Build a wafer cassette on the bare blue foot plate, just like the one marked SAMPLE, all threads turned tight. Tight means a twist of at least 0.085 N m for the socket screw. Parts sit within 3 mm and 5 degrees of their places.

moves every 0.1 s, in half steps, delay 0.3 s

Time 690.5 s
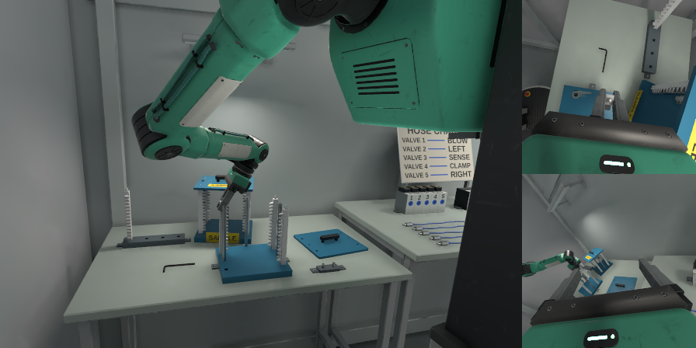C513 R649516496417517553556532577110e682537379 L471582481453587488475499597013e450516409

hold
hold
L503490497
L506480498
L506464500
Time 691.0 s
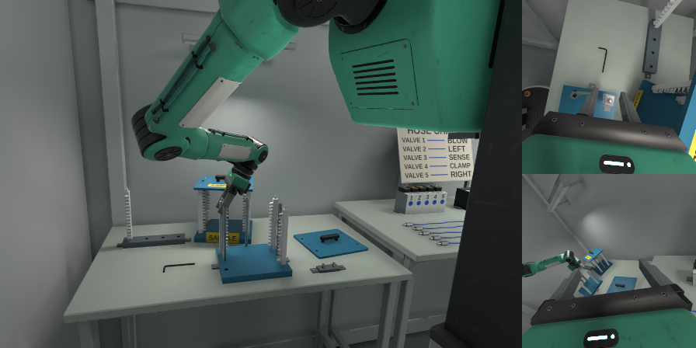C513 R649516496417517553556532577110e682537379 L470583481453588489475499597040e450516408

L506448500500502500500
L500440503500506500500
L485440504500512500500
L468450506500520500500
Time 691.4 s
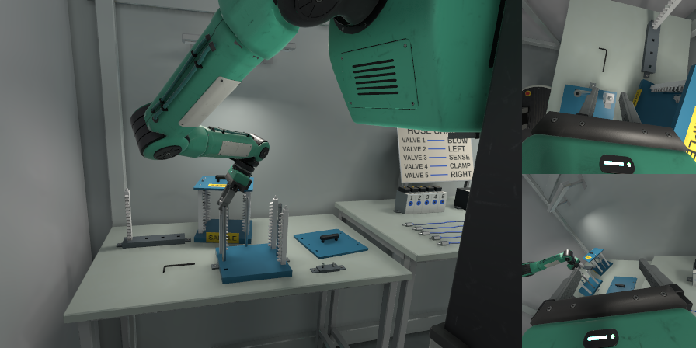C513 R649516496417517553556532577110e682537379 L472578481453588489475499597040e449514409

L448466507500530500500e459462485
L435478510500536500500e454458476
L427488510500538500500
L425494511500538500500
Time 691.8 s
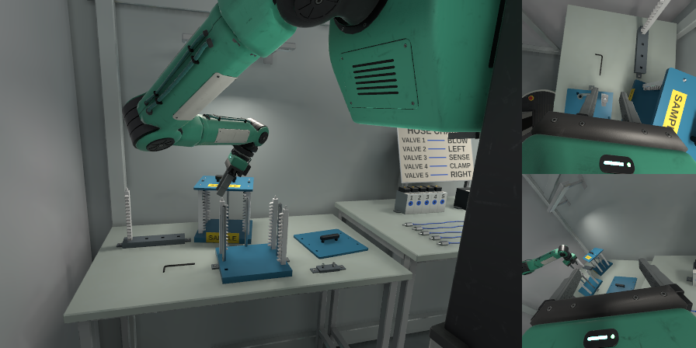C513 R649516496417517553556532577110e682537379 L468567483452588495486499599040e442508407

L425498511500538500500
L425498511500540500500
L425500511500540500500
L425500511500540500500
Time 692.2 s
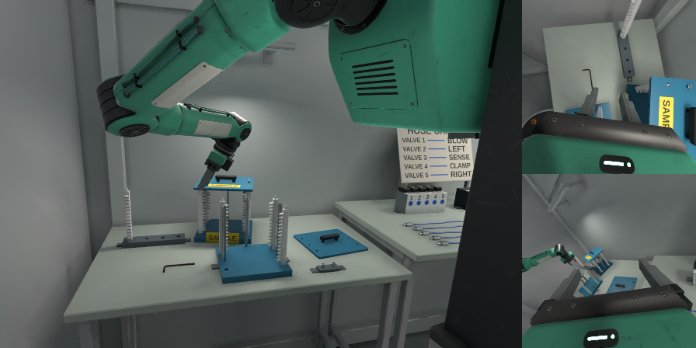C513 R649516496417517553556532577110e682537379 L452565485452588508514499599040e434501399

L428498511500538500500e473472465
L428496511500538500500e476470468
L428496511500538500500e479474468
L430500510502540499500e480476470
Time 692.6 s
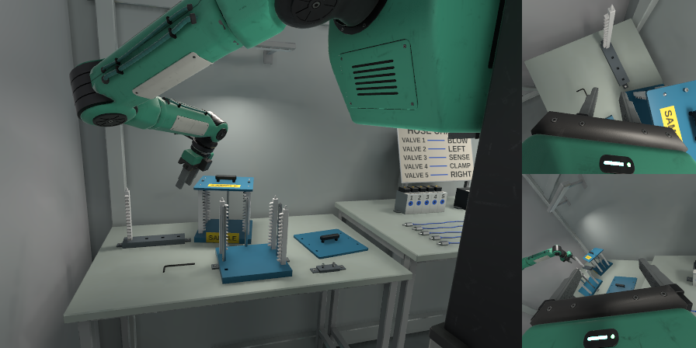C513 R649516496417517553556532577110e682537379 L437565488456588520542500591040e427496391

L430500510502540499500
L428498511501538502500
L430502510501538502500
L431504508500540500500
